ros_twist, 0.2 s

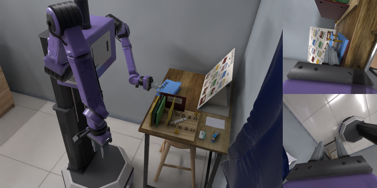R 298 -380 201, 0 0 -100, -94 35 0, 40. L 350 353 46, 98 -21 1, 1 0 -100, 1. Base. Camera 659 -935 992, -26 75 -61, 94 33 1

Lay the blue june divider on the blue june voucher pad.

right_twist: {linear: {x: 0.000, y: 0.000, z: 0.000}, angular: {x: 0.00, y: 0.00, z: 0.00}}
right_gripper: {position: 0.040}
left_twist: {linear: {x: -0.001, y: -0.001, z: -0.025}, angular: {x: 0.00, y: 0.00, z: 0.00}}
left_gripper: {position: 0.000}
cmd_vel: {linear: {x: 0.000, y: 0.000}, angular: {z: 0.00}}
